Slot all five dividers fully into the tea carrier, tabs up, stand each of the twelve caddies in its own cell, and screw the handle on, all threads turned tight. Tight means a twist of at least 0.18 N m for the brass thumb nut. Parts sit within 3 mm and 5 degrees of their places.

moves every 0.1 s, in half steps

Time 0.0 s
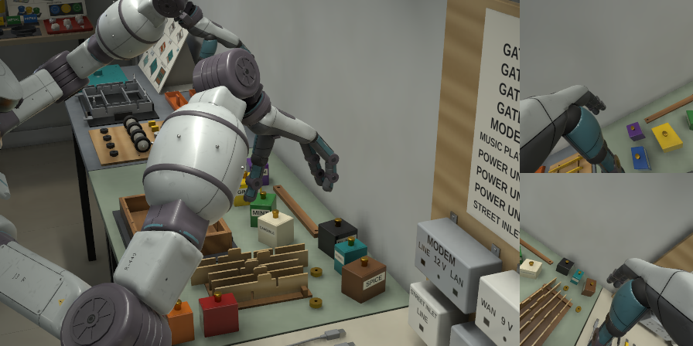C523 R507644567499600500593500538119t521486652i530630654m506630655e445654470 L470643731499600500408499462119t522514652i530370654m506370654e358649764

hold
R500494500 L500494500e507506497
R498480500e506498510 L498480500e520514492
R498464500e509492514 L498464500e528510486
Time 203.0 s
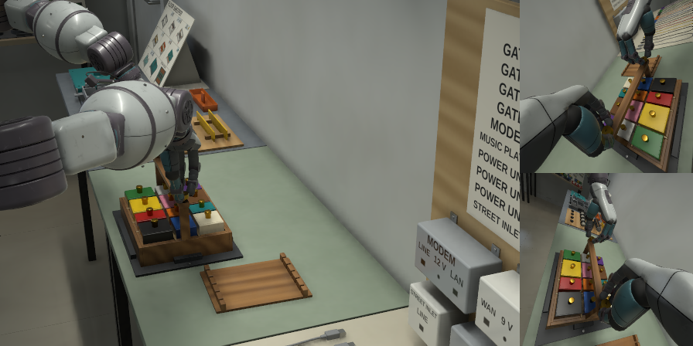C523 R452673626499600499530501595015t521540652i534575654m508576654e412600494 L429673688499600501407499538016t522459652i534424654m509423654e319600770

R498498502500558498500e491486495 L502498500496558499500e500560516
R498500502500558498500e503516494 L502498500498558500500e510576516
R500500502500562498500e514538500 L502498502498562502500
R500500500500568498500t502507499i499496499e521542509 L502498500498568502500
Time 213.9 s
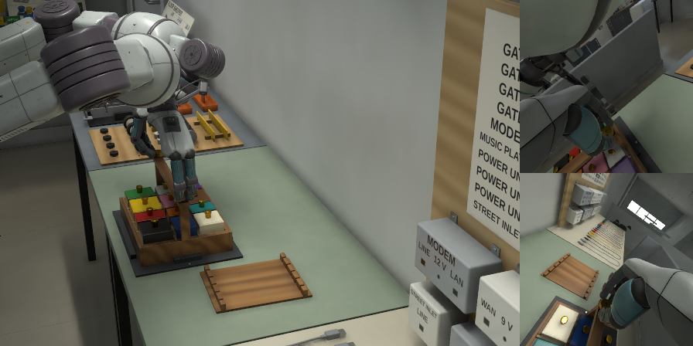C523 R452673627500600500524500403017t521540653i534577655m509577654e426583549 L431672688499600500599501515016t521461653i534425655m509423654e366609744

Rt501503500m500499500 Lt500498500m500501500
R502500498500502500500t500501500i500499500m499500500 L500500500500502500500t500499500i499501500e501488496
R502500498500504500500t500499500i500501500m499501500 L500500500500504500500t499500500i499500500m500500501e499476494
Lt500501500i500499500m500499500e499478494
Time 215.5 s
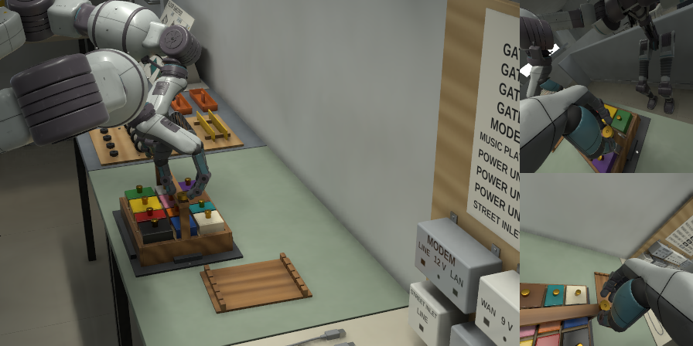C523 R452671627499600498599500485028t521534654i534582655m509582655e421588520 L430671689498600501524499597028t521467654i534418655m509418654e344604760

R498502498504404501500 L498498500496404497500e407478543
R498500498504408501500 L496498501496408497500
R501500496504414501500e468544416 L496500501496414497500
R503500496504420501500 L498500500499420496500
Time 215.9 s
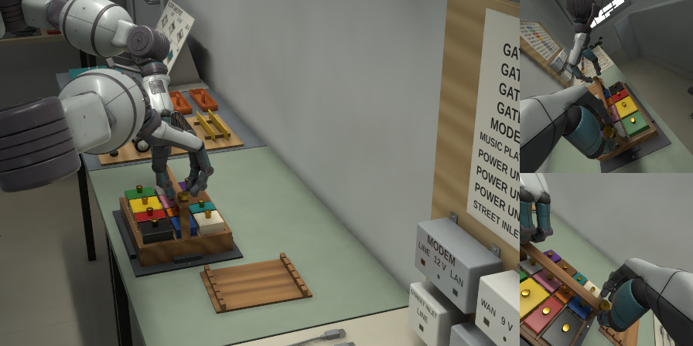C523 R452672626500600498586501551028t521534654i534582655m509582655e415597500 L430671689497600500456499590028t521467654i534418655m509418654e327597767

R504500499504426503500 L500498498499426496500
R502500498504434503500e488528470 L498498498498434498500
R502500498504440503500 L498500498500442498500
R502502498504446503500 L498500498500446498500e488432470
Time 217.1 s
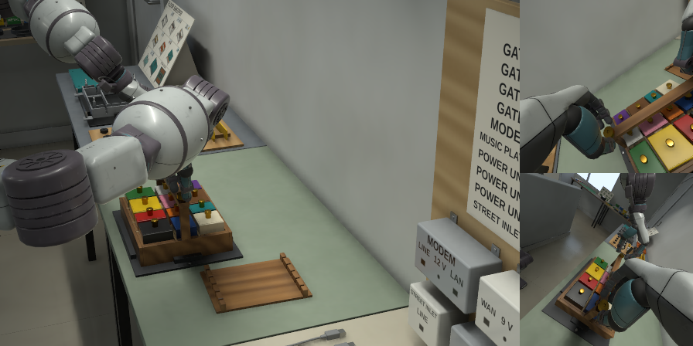C523 R452671626501600500455500589028t521534654i534582655m509582655e422617503 L429671688499600498407498463028t521467654i534418655m509418654e329590763

R503502505497400504500 L502502498502400500500
R502502502497398504500e547514604 L503500496504400501500
R500502502498398502500e539500603 L501502496504400503500
R499502504496400501500e531484604 L500500498504400503500e589472418
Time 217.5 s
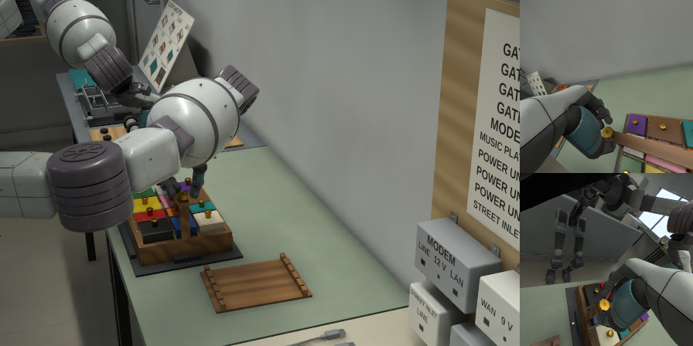C523 R453672626500600502406500534028t521534654i534582655m509582655e431620522 L430672688500600498458498409028t521466654i534418655m509418654e348587751

R499502504494408501500 L500502498504408503500e574474426
R499500504496418499500e518488580 L502500498504418503500
R500504502496438499500e512484556 L500504500503438505500
R498502502496458499500e502468539 L500502500501460504500e523502479
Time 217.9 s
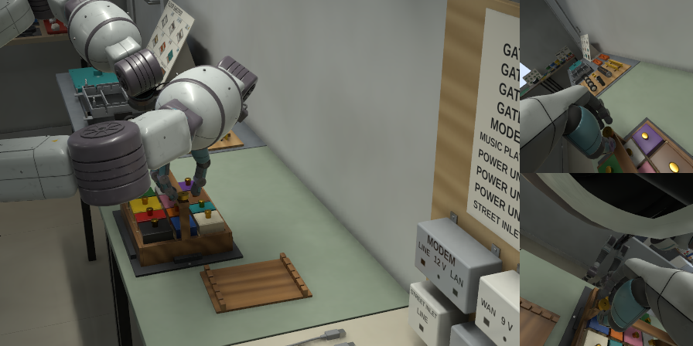C523 R453672627499600501402499479028t521534654i534582655m509582655e434617537 L430672688501600499512499401028t521467654i534418655m509418654e360585739

R498502502496478499500 L500504498502480502500
L498502500502492502500
hold
L500500498500500500500
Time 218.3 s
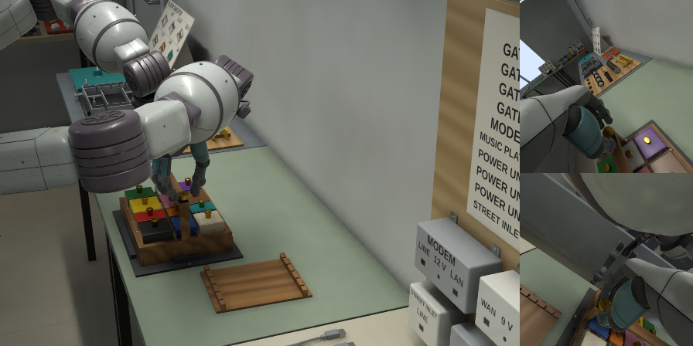C523 R453672627499600500406499466028t521534654i534582655m509582655e435615540 L430672689499600500526501403028t521467654i534418655m509418654e362585738

hold
Rt500503500i500499500m500499500 Lt500497499i500503499m500501500
R500500498500502500500t500506500i500495500m500495500 L500500500500502500500t500494499i500506499m500505500
R500500498500504500500
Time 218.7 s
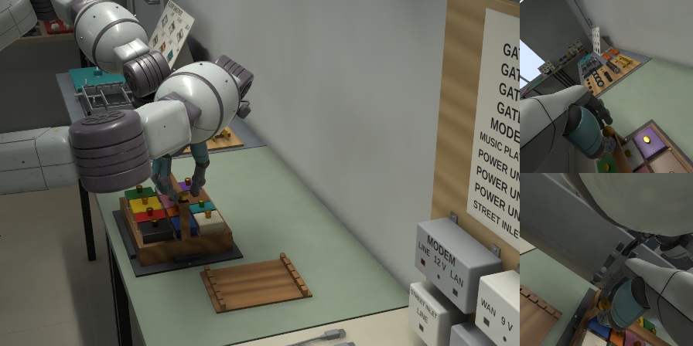C523 R453672626499600499406499466024t521536654i534581655m509581655e435615540 L430672688499600500525501403024t521464653i534420654m509419654e362585738

R498502498500506500500t500502500i500499500m500499500 L500502500500504500500t501500500i499500500m500501500
Rt500505498i500498499m500498499 Lt501497499i499501500m500501499
R500500500500504500500t501509497i499497499m500497498 L500500500500504500500t501495499i499502500m500501499
R500500500500504500500t501512497i499495499m500495498e498494498 L500500500500504500500t500496499
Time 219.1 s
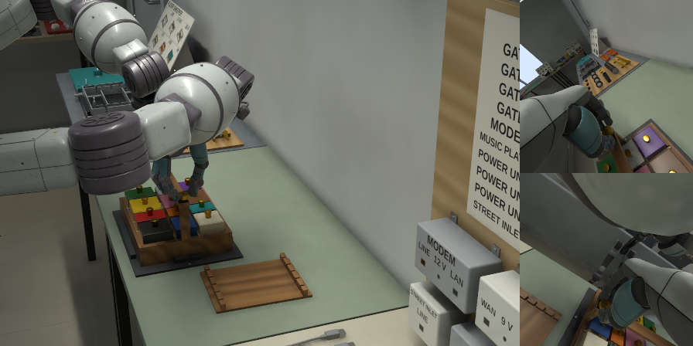C523 R453673626499600499405499470018t521540653i534577654m509578654e434615539 L430673688499600500523500403019t522461653i533422654m509422654e362585738

R500500500500512500500e497494491 L500500500500512500500t500496499
R500498500500522500500 L500498500500522500500t500495499i500502499m500502499
R498500498502548500500t501506498i500498499m499498499e493504463 L500498500500548500500
R498500498502574500500 L498500500498574500500t500495499
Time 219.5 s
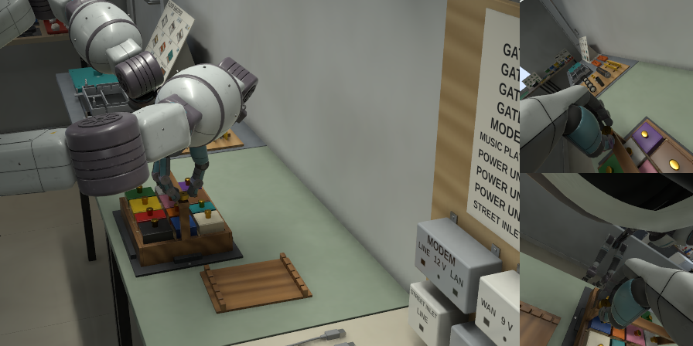C523 R453673626499600499401499489016t521541653i533577654m509577654e434614535 L430673688499600500503500400017t521460653i533423654m509422654e359585740

R498498498502594498500e476498416 L498498500498594498500t501494499i500502500m500503500e433504559
R498500498502604500500t501508498i499497499m500497499 L498498502498604498500t501493498i500503499m500504499
R498498498502608500500t501509498i499495499e459494393 L498498502498608498500t501492498i500504499e406522577
R498498500502608500500i499496499e453488394 L500500502498608498500t501491498
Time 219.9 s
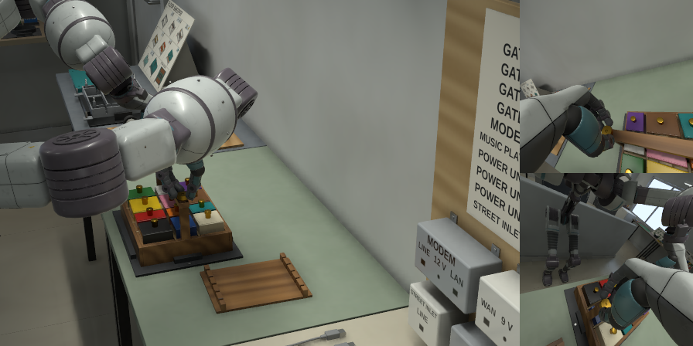C523 R453673626500600498420501560016t521541653i533577654m509577653e428614516 L430673688498600500434499425016t522460653i534424654m509423654e343587754

R498498500504604499500e450478403 L498498502498602498500
R498500500504596499500t501510498i499495499 L498498502496596497500m500505498
R498500500504586499500e455472433 L500498502496588497500i499504499e424546549
R500500500504578499500 L502498502496578499500
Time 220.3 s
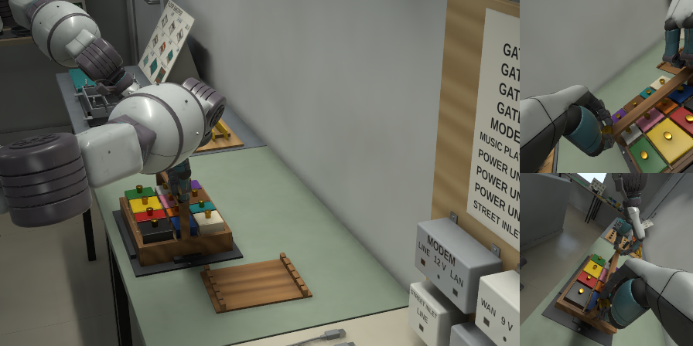C523 R452673626500600498479502598015t521541653i533577654m509577653e418608499 L429673688498600501401499488016t522459653i534424654m509422654e325596767

R500500500504572499500t501509498i499496499e465460464 L502498502496570499500e456526526
R500500500504566499500t501507498i500498499m500498500 L502498500496564499500
R500500502502560498500t501505498m500499500 L502498500496562499500
R500500502502560498500t501504499i500499500m500500501e487478494 L504498501496560499500
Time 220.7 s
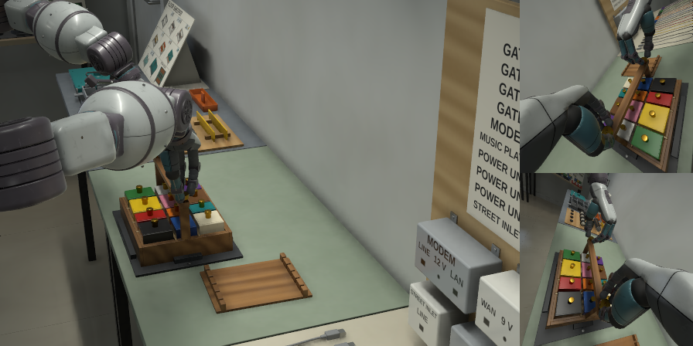C523 R452673626499600499530501595016t521541653i534577654m509577654e412599494 L429673688499600500407498538016t522460653i534424654m509423654e319601771

R500500502500560498500t501503499e497504493 L504498501496558499500e504560515
R500500500500560498500t501506499i499499500e508530499 L502498500498560500500t500492498i499503499m500503499e516580517
R500502502500560498500i499498499m500499499e519546507 L502500502498562502500i500502499
R500502502500564500500i499497499m500498499e525540520 L504500501500564502500
